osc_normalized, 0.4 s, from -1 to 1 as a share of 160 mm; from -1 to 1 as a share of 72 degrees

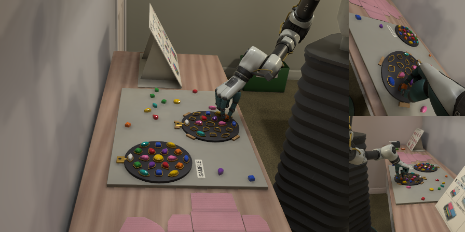R 239 -328 845, 0 0 -100, 97 -26 0, 4, tips 15 33 125, 15 60 126, 7 44 68, -10 41 61, -21 40 54. Base. Camera 1304 328 1510, -67 -57 -49, -67 74 6

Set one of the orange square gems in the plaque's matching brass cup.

[-0.002, 0.001, -0.050, 0.000, 0.000, 0.000, 1.00, 0.000, 0.000, 0.000, 0.000, 0.000, 0.000, 0.000, 0.000, 0.000, 0.000, 0.000, 0.000, 0.000, 0.000, 0.000, 0.000, 0.000, 0.000]
